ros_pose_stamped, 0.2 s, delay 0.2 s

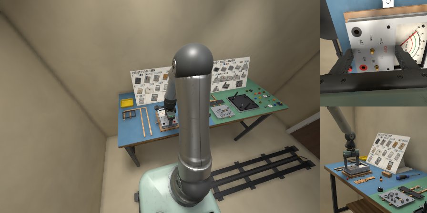R 438 -41 69, 0 0 -100, 100 0 0, 84. Base. Head -14 48. Camera 9 131 728, 64 -16 -75, -24 -97 0
pose: {position: {x: 0.4378, y: -0.0406, z: 0.0686}, orientation: {x: -0.708, y: -0.706, z: 0.002, w: 0.000}}
gripper: {position: 0.0844}
base: {forward: 0.0000, left: 0.0000, turn_left: 0.000}
head: {pan: -0.245, tilt: 0.845}

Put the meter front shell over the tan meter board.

pose: {position: {x: 0.4376, y: -0.0406, z: 0.0686}, orientation: {x: -0.709, y: -0.706, z: 0.002, w: 0.000}}
gripper: {position: 0.0994}
base: {forward: 0.0000, left: -0.0001, turn_left: 0.000}
